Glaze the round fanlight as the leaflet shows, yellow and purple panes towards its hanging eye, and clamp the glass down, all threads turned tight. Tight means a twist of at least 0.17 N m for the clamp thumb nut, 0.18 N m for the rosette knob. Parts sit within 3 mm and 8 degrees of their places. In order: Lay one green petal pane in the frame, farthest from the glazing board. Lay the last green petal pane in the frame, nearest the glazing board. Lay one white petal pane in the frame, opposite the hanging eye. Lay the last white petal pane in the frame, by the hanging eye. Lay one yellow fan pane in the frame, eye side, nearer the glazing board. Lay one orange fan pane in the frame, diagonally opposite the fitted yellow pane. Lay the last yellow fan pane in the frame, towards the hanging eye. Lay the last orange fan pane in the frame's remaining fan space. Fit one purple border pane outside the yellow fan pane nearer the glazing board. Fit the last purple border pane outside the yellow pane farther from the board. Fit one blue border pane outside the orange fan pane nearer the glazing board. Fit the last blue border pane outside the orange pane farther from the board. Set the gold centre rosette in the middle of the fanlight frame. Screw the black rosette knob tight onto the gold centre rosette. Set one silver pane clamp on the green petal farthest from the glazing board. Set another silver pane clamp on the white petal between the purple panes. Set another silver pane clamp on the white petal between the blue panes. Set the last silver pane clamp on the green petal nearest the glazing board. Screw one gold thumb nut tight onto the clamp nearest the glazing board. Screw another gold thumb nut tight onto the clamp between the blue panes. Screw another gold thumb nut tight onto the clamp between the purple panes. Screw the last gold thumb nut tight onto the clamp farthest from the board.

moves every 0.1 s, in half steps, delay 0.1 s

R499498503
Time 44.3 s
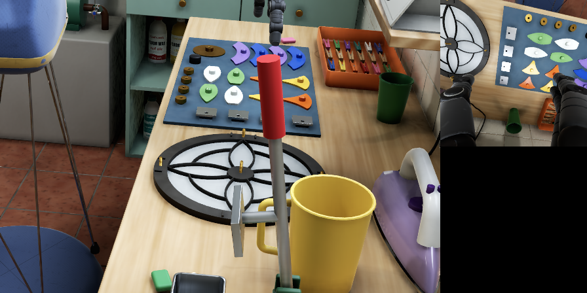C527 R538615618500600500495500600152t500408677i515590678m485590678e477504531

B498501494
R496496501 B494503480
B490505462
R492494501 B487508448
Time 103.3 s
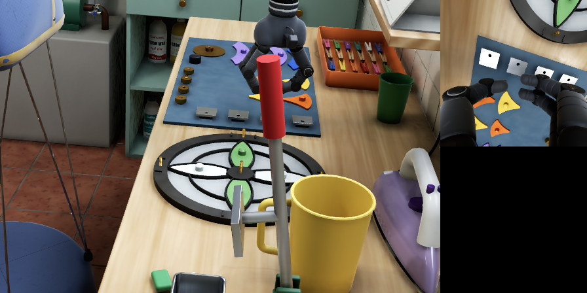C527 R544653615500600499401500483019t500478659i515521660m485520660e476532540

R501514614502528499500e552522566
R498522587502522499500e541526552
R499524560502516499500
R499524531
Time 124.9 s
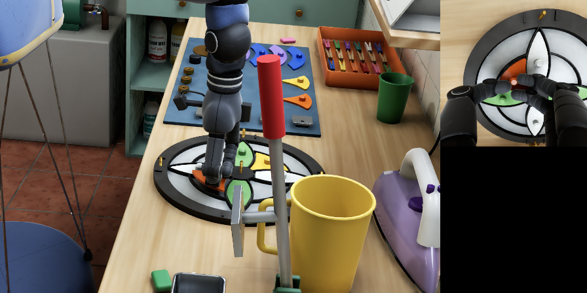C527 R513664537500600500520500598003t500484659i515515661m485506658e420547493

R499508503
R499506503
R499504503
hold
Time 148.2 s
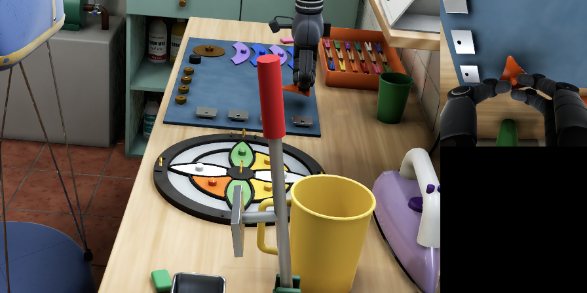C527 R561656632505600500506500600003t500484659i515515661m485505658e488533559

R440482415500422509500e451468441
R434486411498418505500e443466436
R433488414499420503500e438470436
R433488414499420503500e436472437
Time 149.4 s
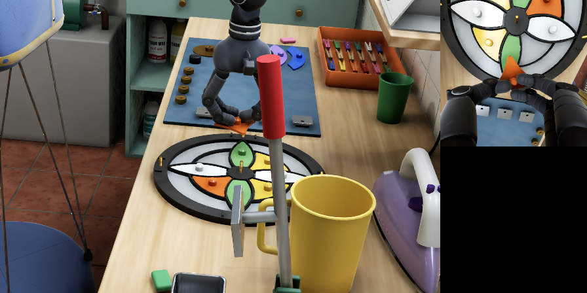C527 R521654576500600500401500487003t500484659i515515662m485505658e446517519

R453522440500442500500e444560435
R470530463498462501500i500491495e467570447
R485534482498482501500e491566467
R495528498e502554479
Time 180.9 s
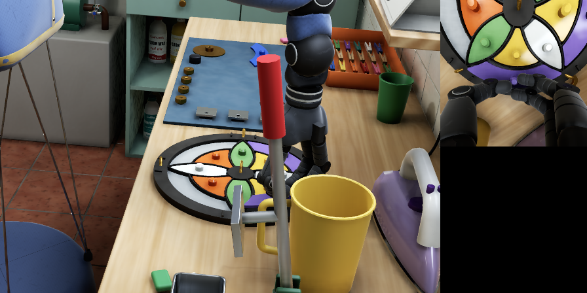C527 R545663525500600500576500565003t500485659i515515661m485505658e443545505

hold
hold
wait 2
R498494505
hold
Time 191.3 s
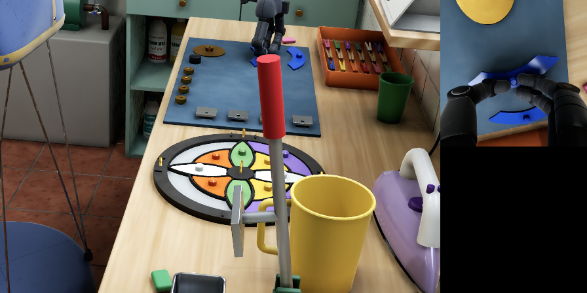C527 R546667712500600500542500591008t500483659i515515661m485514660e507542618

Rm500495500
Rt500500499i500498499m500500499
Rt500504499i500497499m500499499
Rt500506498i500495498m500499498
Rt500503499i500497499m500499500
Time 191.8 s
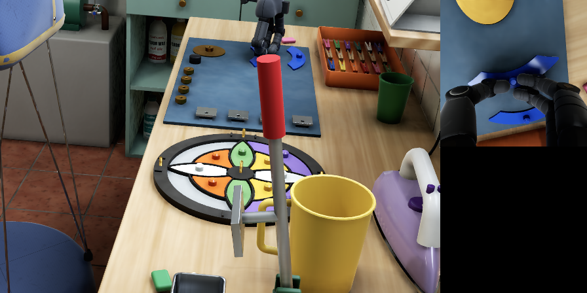C527 R546667712500600500542500591006t500483659i515515660m485510660e507542618

Rt500503499m500499500
Ri500496498
hold
Rt500504498i500495498m500499499
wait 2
R499496503m500499500
R499492503
R498482501
R497468499500498500500t500504498i500494498m500499500
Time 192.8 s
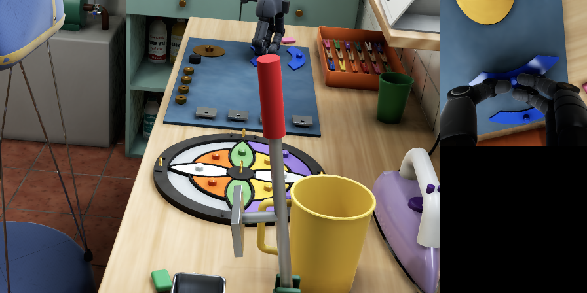C527 R546666712500600500542500591004t500484659i515515661m485508659e506542618

R496456491500494500500t500505498e491470495
R492450477500488500500i500493497
R482458447500474500500t500506497m500499499
R474470418500460500500i500492496m500498499
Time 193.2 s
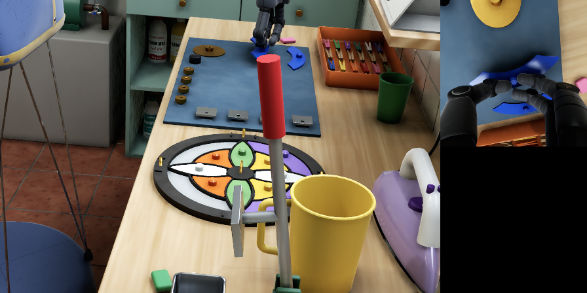C527 R546658710500600500537499593004t500485659i515515661m485507659e504535615

R467482394500450500500t500506496e476460408
R463486385498444501500t500507496i500491496e469458402
R462488381498442501500m500499500e465462397
R462490381499442503500e460468397
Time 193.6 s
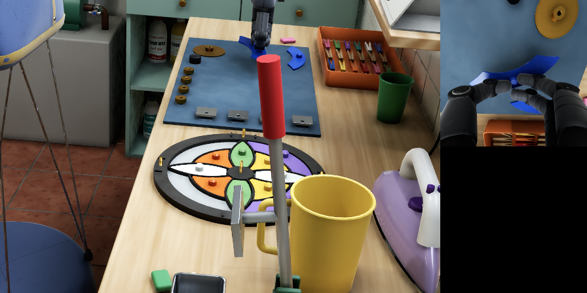C527 R540654689501600500504500600003t500485659i515515661m485505658e499526596

R463488383499442503500e456468402
R463488383499440503500e451470401
R462488381498442501500e447470403
R463490383498442501500e445474407
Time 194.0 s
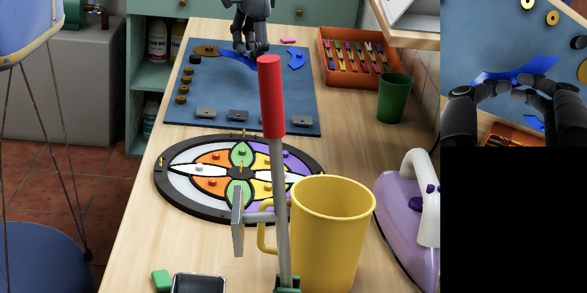C527 R532652663500600501461500592002t500485659i515515662m485505658e489519574

R463494383499442503500e441478408
R464498380499442503500e437482410
R464500380500442500500e434486411
R462504381500440500500e433492414
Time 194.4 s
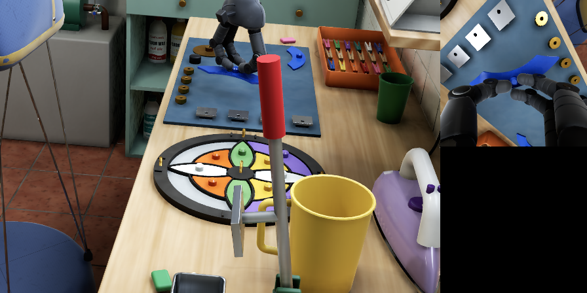C527 R524651638500600501426500568002t500485659i515515662m485505658e476513554

R462504383498442501500e432496419
R463506383498442501500e429500420
R463504383498442501500e425500422
R462506381498440501500e423506423
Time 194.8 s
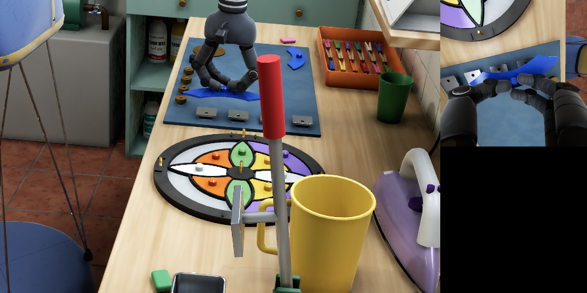C527 R516653612500600501405500530002t500485659i515515662m485505658e461512536

R462504383498440501500e421506428
R463508385498442501500
R467510398499450498500e424546420
R473518416497458499500e436584412
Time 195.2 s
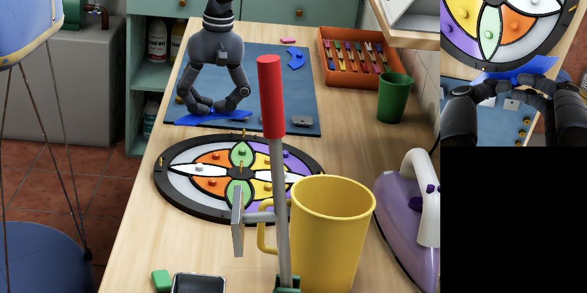C527 R509655587500600501401500487002t500485659i515515662m485505658e443513520

R482528445498472501500e466592434
R492534473498486501500e492576462
R498528495e504558479
R499518503e506540489
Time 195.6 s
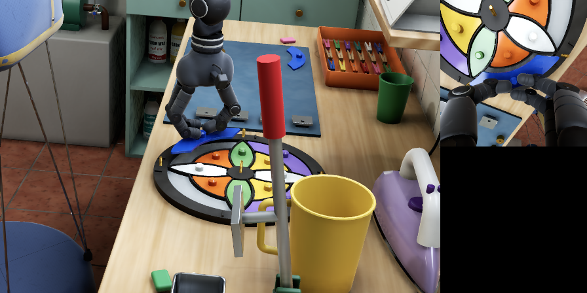C527 R505661573500600501406500466002t500485659i515515662m485505658e434529505

R497506503e501522493
hold
hold
hold
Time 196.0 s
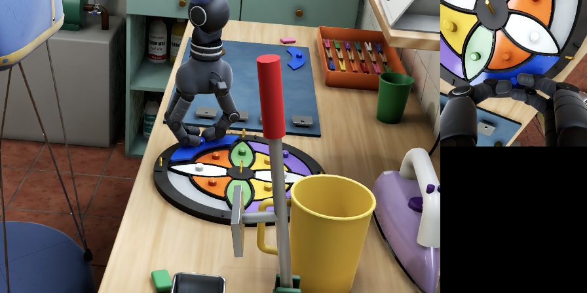C527 R505664573500600500406500465002t500485659i515515662m485505658e435534504

hold
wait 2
R500496504
hold
hold
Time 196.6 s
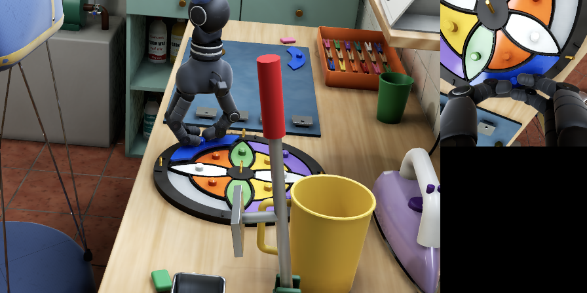C527 R505664573500600500406500465002t500485659i515515662m485505658e435534504

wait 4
R498500501
R496502502
R497506503e499518494
R497508503e500528491
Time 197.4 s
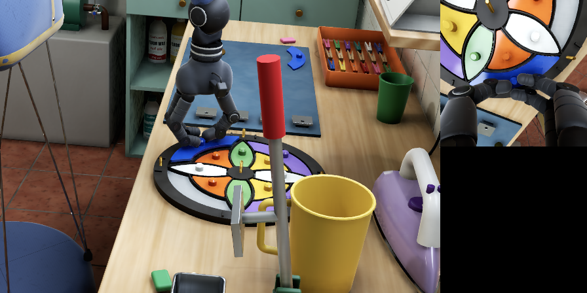C527 R505664573500600500406500465002t500485659i515515662m485505658e435534504

R499508503e500532489
R498506501e497528488
R499504503e499520492
R497502503
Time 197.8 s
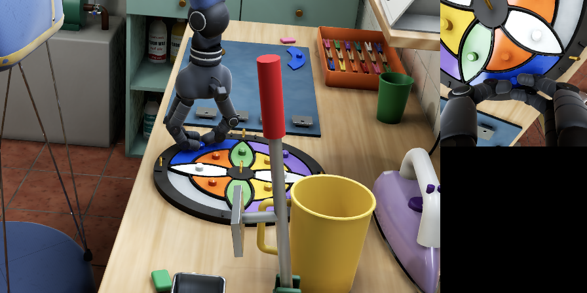C527 R505667573500600500406500465002t500485659i515515662m485505658e435539502

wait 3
Rt500503499i500495498
Rt500501500i500499500
Rt500498500i500502500m500502500
Rt500497500i500503500m500503500
Rt500495500i500504500m500505500
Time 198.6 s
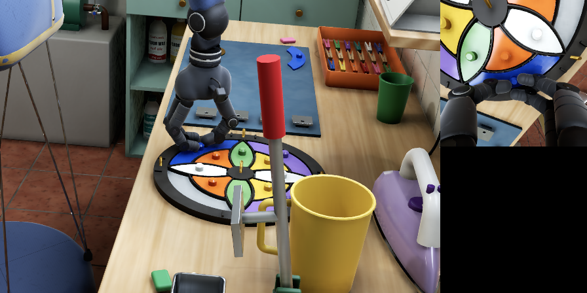C527 R504667574500600500406500465003t500485659i515516662m485505658e435540502

Rt500492501i500507500m500512501
Rt500495499i500507499m500512501
Ri500506499m500510502
Rt500500499i500502499
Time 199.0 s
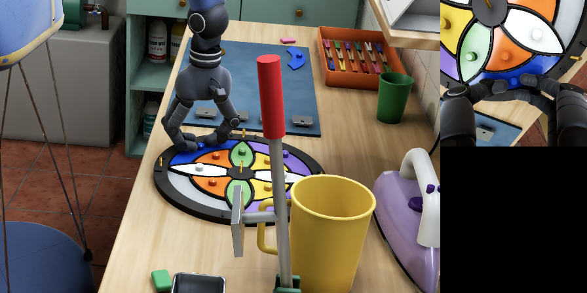C527 R504667573500600500406500465018t500478660i515522661m485515658e435540502

Ri500498499
Ri500497500
Ri500497500
hold
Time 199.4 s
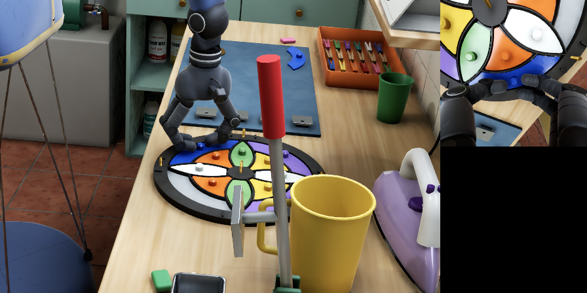C527 R504667573500600500406500465020t500478659i515522660m485519660e435540502

hold
R499488503
R499476503
R501458506500502500500m500501500
R505448515500506500500
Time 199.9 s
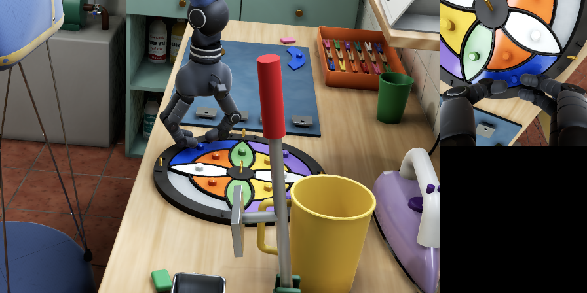C527 R505664573500600500406500466020t500478659i515521660m485520660e435539502

R518450540500514500500
R530462566498524501500e553472540
R545476594498534501500e582474560
R552484610500540500500e593484570
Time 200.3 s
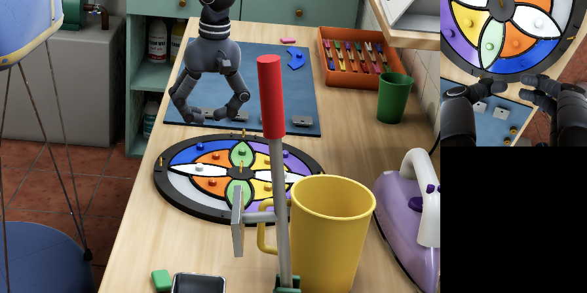C527 R509655583500600500402500478020t500478659i515521660m485521660e440534507

R555488618500544500500e595494575
R557488621500544500500e595498580
R557490621502544499500e591502584
R554488620502544499500e584502585
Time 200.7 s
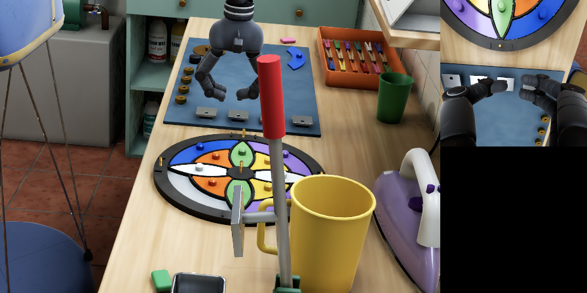C527 R522653608499600500401499511020t500478659i515521660m485521660e460530524

R553490617499544498500e579506587
R555490618499544498500e576510591
R556492619502544499500e573516594
R557494621502544499500e568514597
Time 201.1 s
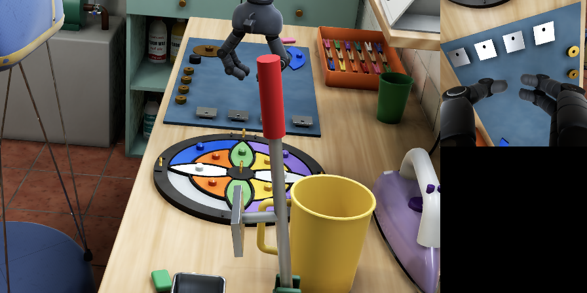C527 R533651633499600499409500542020t500478659i515521660m485521660e478530544

R554498620501544497500
R554504618499544498500e560520603
R556504619499544498500e551496617
R556506619499544498500e546498622
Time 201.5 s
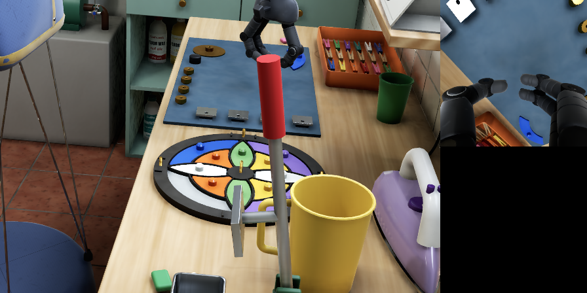C527 R546652658499600500428499569020t500478659i515521660m485521660e492533566

R555506618501542497500e543518614
R554508620501544497500e542536613
R555506618501544497500e537538615
R555506618499544498500e529534623
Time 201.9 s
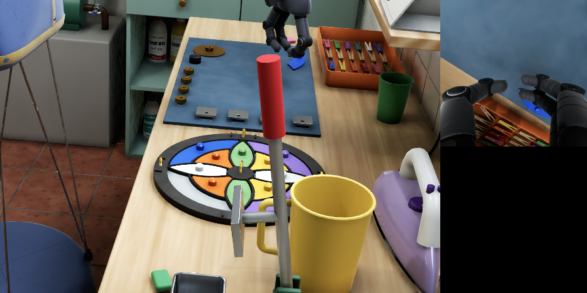C527 R558653684499600500454500589020t500478659i515521660m485521660e502535593

R554510614499542498500e518516632
R551510609501540497500e513516630
R541516585500530496500
R527526556500520496500
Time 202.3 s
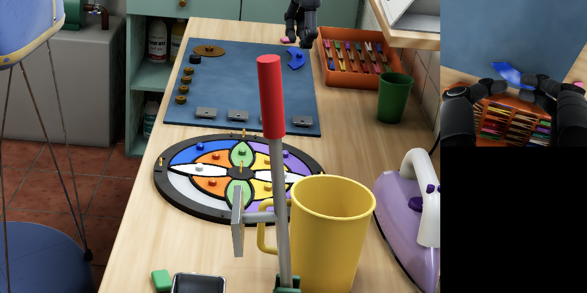C527 R569656707499600500483500598020t500478659i515521660m485521660e506539620

R513526525501510497500
R502518505
R499506498
R497500499499500498500
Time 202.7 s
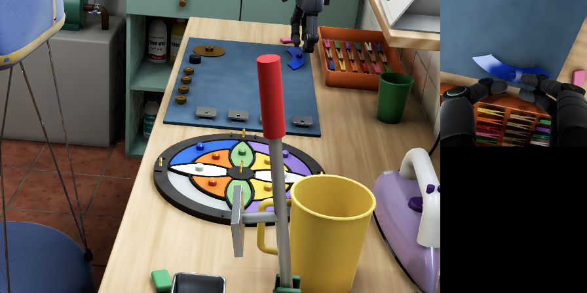C527 R572661712499600500489500599020t500478659i515521660m485521660e507545629

hold
hold
hold
hold
R499498498
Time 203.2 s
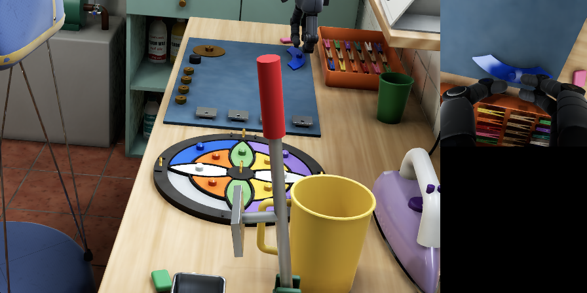C527 R572661712500600500489500599020t500478659i515521660m485521660e507545629

R498498496
hold
hold
hold
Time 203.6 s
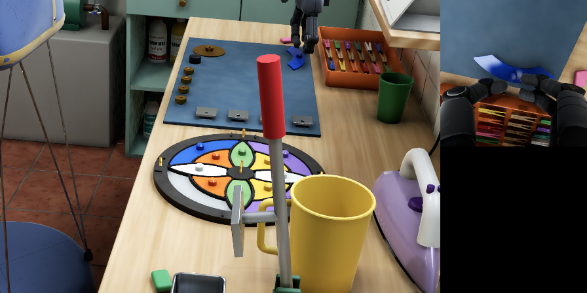C527 R572661712500600500489500599020t500478659i515521660m485521660e507545629

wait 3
R498502501
R496508502
R496514500
R496516500502502499500
R497516499
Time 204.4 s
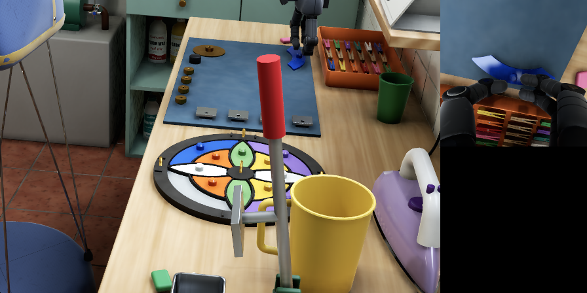C527 R572663712500600500489500599020t500478659i515521660m485521660e507546629

R497512499
R497508499
R498504501
hold
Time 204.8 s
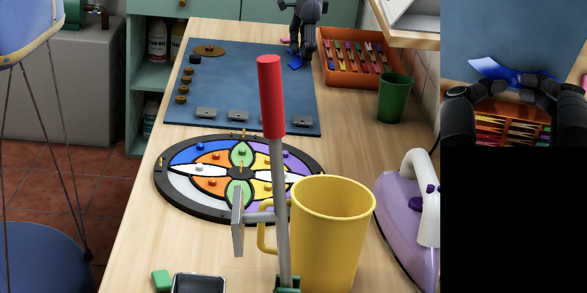C527 R571666711500600501490500600020t500478659i515521660m485521660e508549627

Rt500504500i500496500m500496500
Rt500505500i500495500m500495500
Ri500495500
Rt500504500i500495500m500495500
